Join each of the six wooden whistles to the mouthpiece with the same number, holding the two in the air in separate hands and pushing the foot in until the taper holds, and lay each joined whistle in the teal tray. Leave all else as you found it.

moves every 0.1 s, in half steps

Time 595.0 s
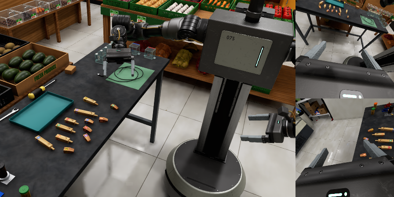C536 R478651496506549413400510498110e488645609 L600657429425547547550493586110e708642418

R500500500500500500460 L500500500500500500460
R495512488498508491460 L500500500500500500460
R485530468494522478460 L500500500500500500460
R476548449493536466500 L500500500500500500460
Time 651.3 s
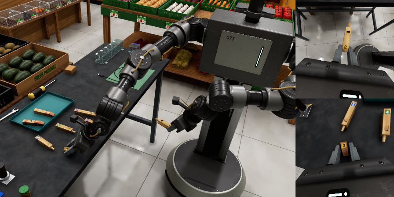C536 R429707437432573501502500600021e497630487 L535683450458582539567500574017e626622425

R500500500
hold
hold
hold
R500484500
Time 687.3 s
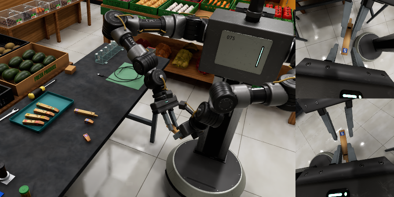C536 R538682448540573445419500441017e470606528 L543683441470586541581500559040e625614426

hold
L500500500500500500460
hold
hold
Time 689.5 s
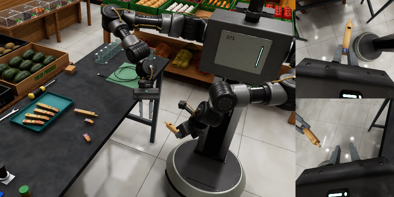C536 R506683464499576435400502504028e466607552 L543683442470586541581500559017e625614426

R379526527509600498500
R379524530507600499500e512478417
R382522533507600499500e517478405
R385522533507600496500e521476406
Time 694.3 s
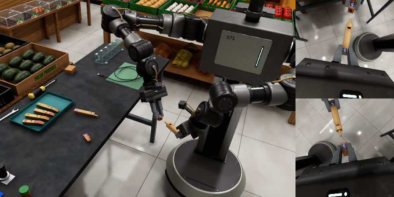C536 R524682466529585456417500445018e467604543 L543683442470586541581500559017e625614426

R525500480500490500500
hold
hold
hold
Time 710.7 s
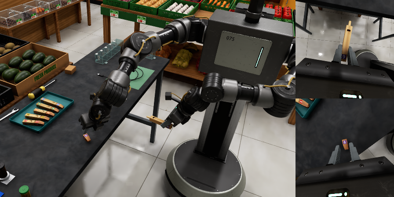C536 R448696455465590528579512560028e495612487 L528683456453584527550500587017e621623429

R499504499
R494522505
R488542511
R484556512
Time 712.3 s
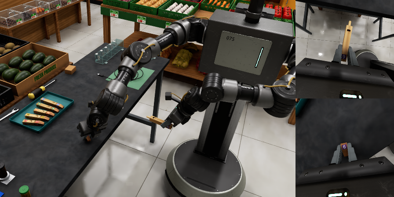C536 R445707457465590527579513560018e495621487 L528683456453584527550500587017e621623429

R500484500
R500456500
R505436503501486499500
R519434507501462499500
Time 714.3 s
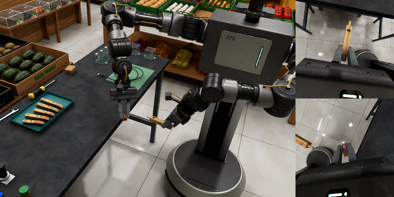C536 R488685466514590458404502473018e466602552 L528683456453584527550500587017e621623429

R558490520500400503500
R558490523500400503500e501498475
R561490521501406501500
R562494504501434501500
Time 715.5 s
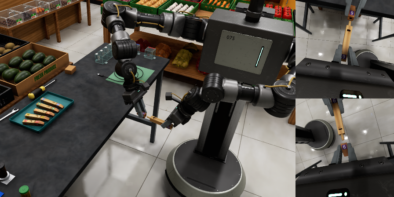C536 R506682469537590478450500413018e467600542 L529683456453584527550500587017e621623429

R501498499
hold
L500500500
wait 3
R501500499501500501500 L499500501
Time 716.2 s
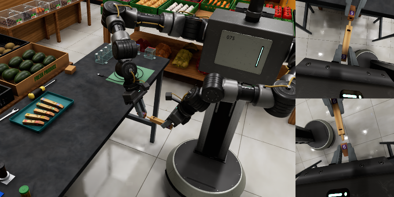C536 R506682469537590478450500413018e467600542 L529683456453584527550500587017e621623429

R506502498 L496500504
R512502495 L491500505
R513502494 L488500508
R515500492499500499500 L485500508
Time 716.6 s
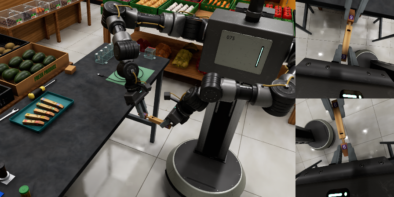C536 R508683468537591479450500414018e468600540 L527683457454584527550500587017e620623430

R518498490497500497500 L482500510500500503500
R518498490 L484500512501500504500
R519498488 L484498512
R515498492 L490498509
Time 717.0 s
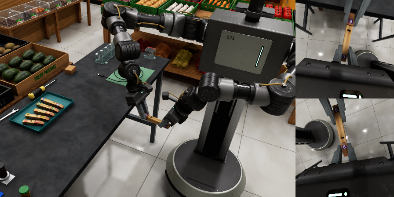C536 R509683467536591479449500414018e468600539 L526684457454584527550500587017e619623431

R509496495 L493496507503500503500
R503498500499498499500 L498496504501500501500
R497498503 L504496502500500500500
R496500504500500500500 L506498500
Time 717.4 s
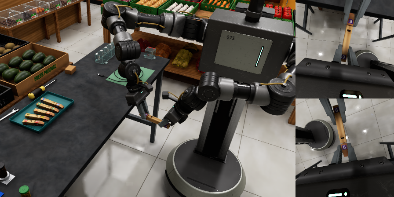C536 R509682467537591479450500413018e468600539 L526683458453584527550500587017e619622431

hold
hold
L504498496
hold
L506498498500500500523
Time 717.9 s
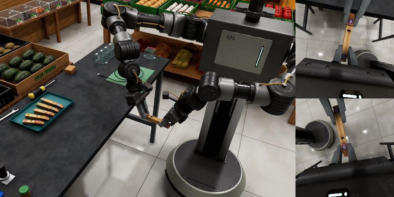C536 R509682467537590479450500413018e468600540 L526683458453584527550500587017e619622431

hold
hold
hold
hold
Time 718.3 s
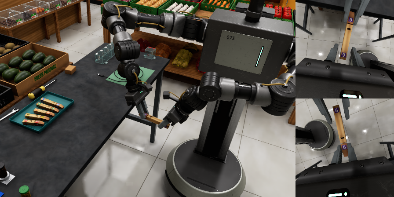C536 R509683468536591479450500414018e468600540 L526683457453584527550500587040e619622430

hold
R491508505500502500500 L504490496
R472522514500506500500 L513474491
R445528525500528500500 L521462487
R414520536500562500500e489522590 L523456487
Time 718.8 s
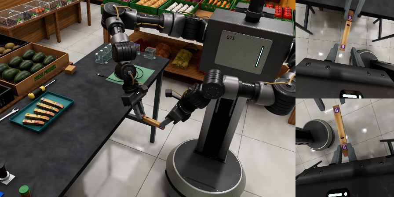C536 R503686470535591476443500418018e467602544 L529679456453584527550500587040e622620428

R397508541499586501500e494520607 L519466491
R391504543499594501500 L510480496
R393504542500594500500
R393506542500596500500 L501500499
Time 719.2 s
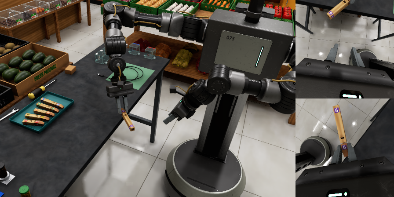C536 R484687477517591461409500459018e466607565 L531674455453584527550500587040e624617426

R394506543500594500500
R391506549501596501500
R389504550501596501500
R386504553500596503500
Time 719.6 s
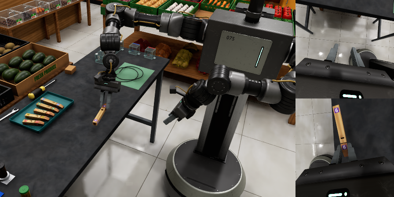C536 R459689488487591460406501533018e467611575 L531674455453584527550500587040e624617426

R388504552500594503500e501496499
R389504553501594501500e497488481
R392504553501596501500e495488467
R399506555501596501500e493486453
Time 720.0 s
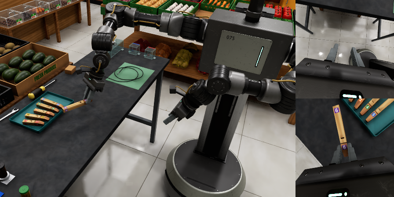C536 R437690498465591477447501585018e467610573 L531674455453584527550500587040e624617426

R401504554501596501500
R401502554501596501500
R405510553503592500500
R409518551501588501500
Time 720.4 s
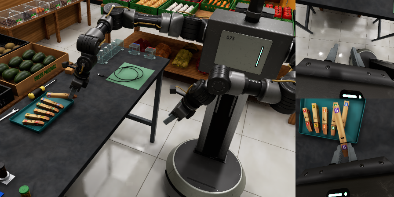C536 R416692510458591504511500599018e466608560 L531674455453584527550500587040e624617426

R428532540501568501500
R460550522501538501500
R487560506501514501500
R499560499
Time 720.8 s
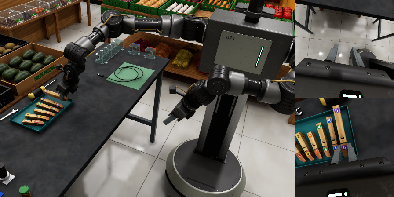C536 R406699515461590518542500591018e466613547 L531674454453584527550500587040e624617426

R503544497
R503520497
hold
hold
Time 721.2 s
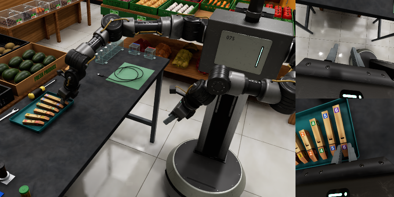C536 R406707515461590518542500591018e466616545 L531674454453584527550500587040e624617426

hold
R500500500
hold
R500500500500500500510
R500500500500500500508
hold
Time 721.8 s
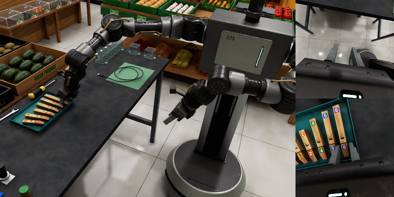C536 R406707515461590518542500591028e466616545 L531674455453584527550500587040e624617426

hold
R500486500
R500462500
R506430498
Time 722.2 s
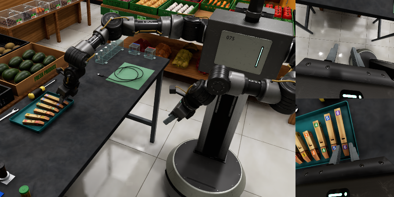C536 R406704515461590518542500591026e466614546 L531674454453584527550500587040e624617426

R516402494
R529386488
R538384482e504444513
R541398480e507436502
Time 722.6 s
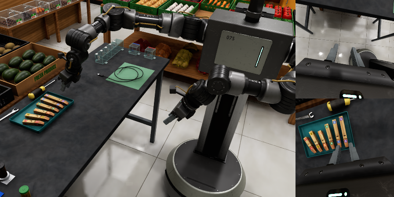C536 R411683513461590517542501591026e466605551 L531674455453584527550500587040e624617426

R535420482e510432494
R523448490e509448492
R510476496e506472495
hold
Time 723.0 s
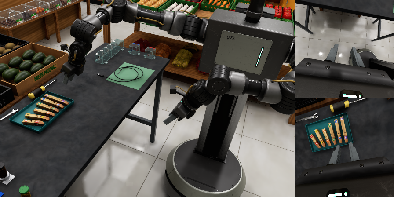C536 R416671510461590518542500591026e467595550 L531674454453584527550500587040e624617426

hold
hold
hold
R501498501
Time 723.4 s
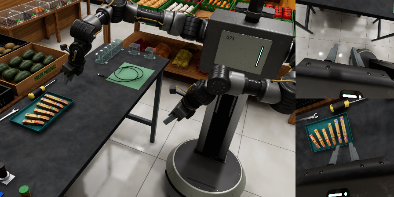C536 R416671511461590518542500591026e467594550 L531674455453584527550500587040e624617426

hold
R500498503
hold
hold
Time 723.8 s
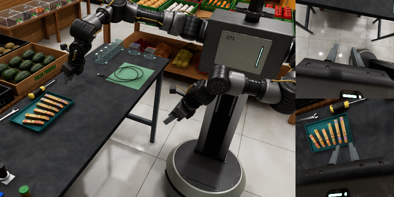C536 R416671511461590518542500591026e467594550 L531674455453584527550500587040e624617426

hold
hold
hold
hold
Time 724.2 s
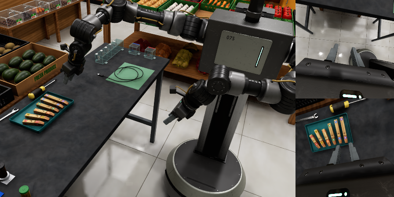C536 R416671511461590518542500591026e467594550 L531674454453584527550500587040e624617426

hold
hold
hold
hold
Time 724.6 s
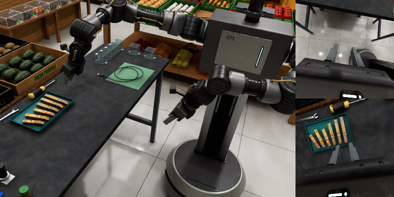C536 R416671511461590518542500591026e467594550 L531674454453584527550500587040e624617426

done
